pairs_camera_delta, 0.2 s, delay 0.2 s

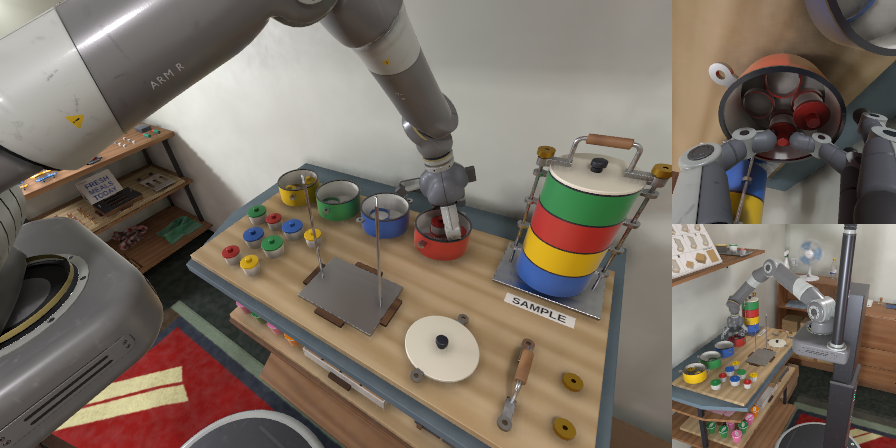R 280 8 763, 36 75 55, 16 -64 75, 15, tips 0 -21 157, 30 98 175, 0 17 159, -30 98 174. Base. Camera 582, -11 -78 -62

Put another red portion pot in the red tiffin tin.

position x=-9 y=-14 z=-12 rotation rx=+1.0 ry=+0.6 rz=+1.5 grip=+15 thumb thumb_x=+0 thumb_y=-8 thumb_z=+3 index index_x=+0 index_y=+4 index_z=-2 middle middle_x=+0 middle_y=+9 middle_z=+3 ring ring_x=+0 ring_y=+4 ring_z=-1 | base forward=+0 left=+0 turn_left=+0.0
